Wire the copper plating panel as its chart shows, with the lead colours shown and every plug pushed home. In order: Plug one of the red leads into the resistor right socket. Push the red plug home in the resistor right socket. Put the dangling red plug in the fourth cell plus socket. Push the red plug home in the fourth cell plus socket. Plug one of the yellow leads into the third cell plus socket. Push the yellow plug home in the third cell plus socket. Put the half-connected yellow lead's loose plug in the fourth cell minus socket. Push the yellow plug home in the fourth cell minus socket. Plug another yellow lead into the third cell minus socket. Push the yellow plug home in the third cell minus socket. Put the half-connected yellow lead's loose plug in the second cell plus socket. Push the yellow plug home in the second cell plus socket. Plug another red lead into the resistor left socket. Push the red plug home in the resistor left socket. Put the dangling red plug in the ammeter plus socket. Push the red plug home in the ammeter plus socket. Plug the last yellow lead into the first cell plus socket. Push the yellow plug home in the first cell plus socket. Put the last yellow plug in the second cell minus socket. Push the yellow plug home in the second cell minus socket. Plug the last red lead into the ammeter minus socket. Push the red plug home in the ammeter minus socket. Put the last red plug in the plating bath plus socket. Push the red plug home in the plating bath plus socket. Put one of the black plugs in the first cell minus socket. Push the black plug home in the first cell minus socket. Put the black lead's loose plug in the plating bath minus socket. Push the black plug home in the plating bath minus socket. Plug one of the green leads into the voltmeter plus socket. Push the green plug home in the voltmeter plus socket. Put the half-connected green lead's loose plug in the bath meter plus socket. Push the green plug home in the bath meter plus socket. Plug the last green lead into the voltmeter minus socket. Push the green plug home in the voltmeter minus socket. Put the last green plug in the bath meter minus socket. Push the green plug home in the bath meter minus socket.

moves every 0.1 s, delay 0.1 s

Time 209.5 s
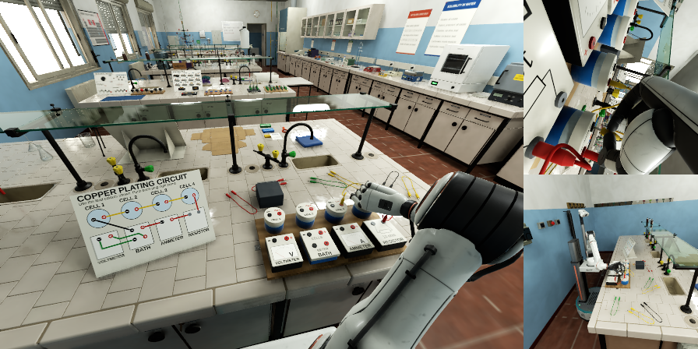C536 R609649413514539591402495517000t525552654i527578656m510564589r485561580l469560572e570556299

R499502500
hold
R499501499499500500500
hold
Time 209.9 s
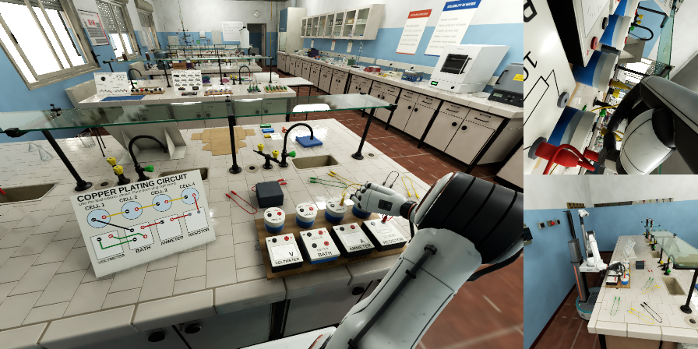C536 R609650413514539591402495517000t525552654i527578656m510564589r485561580l469560572e570557299

R499500500
R499499500
R499499499
R499498499
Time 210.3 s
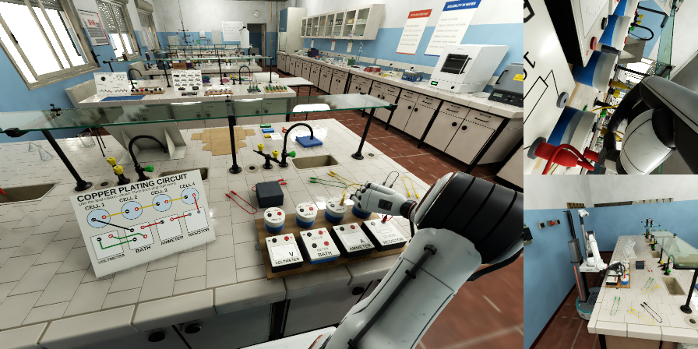C536 R609649413514540591402495517000t525552654i527578656m510564589r485561580l469560572e570556299

R498498499
R498500499
R498502499
hold
